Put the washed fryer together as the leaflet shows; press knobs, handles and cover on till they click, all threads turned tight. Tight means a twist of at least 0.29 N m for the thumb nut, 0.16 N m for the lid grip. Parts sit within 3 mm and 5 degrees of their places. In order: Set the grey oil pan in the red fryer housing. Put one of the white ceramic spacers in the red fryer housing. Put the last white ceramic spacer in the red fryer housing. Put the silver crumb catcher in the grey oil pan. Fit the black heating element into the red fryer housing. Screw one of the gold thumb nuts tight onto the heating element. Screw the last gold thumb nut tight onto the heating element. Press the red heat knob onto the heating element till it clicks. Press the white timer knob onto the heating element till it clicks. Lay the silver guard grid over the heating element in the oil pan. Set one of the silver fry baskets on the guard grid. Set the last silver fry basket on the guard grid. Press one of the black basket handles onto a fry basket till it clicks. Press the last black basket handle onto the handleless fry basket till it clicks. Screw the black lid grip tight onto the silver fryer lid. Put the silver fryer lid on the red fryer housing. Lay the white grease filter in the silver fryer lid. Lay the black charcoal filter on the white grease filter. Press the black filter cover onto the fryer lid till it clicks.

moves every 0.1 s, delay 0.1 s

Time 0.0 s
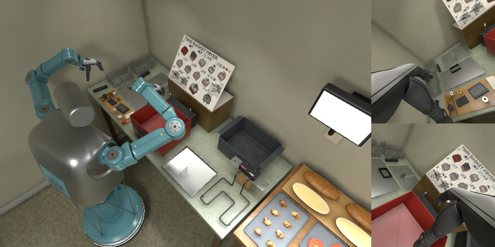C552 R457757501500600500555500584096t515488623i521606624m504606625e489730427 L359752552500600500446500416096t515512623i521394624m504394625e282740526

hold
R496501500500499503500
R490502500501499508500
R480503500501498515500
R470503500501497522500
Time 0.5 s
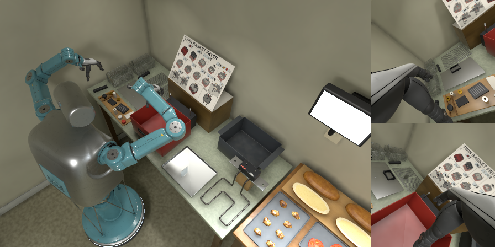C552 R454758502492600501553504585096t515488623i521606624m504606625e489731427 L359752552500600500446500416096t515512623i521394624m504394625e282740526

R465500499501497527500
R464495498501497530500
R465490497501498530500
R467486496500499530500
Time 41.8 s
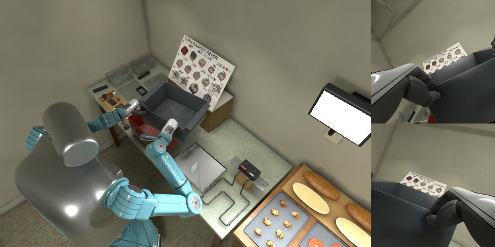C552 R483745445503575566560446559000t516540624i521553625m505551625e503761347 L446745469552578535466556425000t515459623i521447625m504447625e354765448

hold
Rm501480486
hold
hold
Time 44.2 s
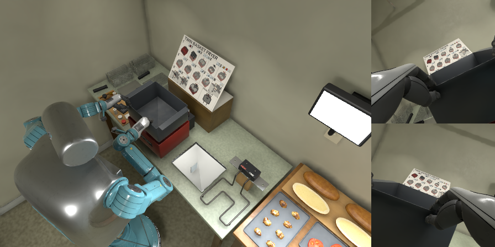C552 R449760460518574565570444545000t516539624i521553625m504551625e471770371 L418760491559577524453558434000t515459623i521447625m504447625e308749446

R501498500 L500499500500499500500
R501503499 L500503500
R500508499 L500508500
R499510499 L500511500
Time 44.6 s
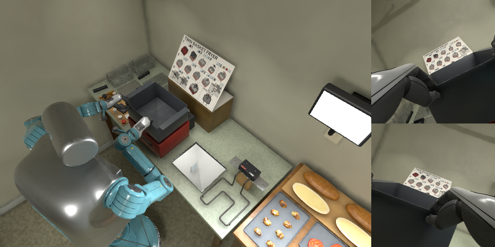C552 R450760460516575564570446546000t516539624i521553625m504551625e471770371 L418760491558578524452556433000t515459623i521447625m504447625e308749446

R500511499t508545470m502480485 L499511500
R500510499 L499510499
R500506499 L500506499
hold
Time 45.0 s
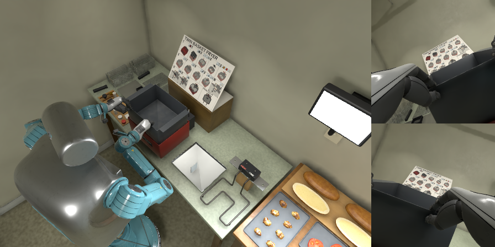C552 R450765460516575564570446546000t516539624i521553625m504551625e471771369 L418765491558578524452556433000t515459623i521447625m504447625e308751444

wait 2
R500498499501501499500
hold
L500497499m501519487
hold
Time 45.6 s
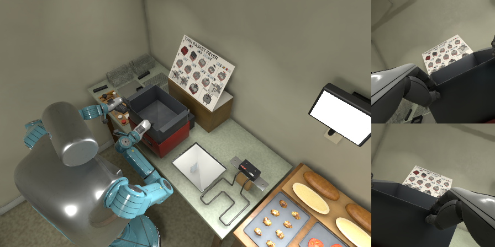C552 R450766460516575564570446546000t516539624i521552625m504551625e471772368 L418766491558578524452556433000t515459623i521447625m504447625e309752444

hold
hold
R498498499500501499500
R497499498 L498501499501501498500
R497508499 L498509499
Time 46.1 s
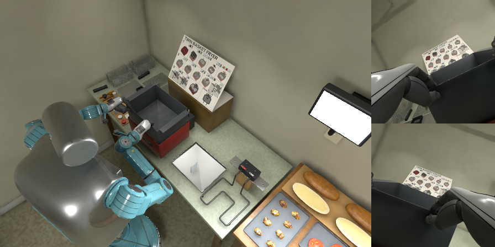C552 R450766460516575564570446546000t516539624i521552625m504551625e471771368 L418765491558578524452556433000t515459623i521447625m504447625e309752444

R498519499e501503494 L499519499
R500529499e502505490 L501529499
R500535499e500506488 L501535499
R500536500e499506489 L500536499
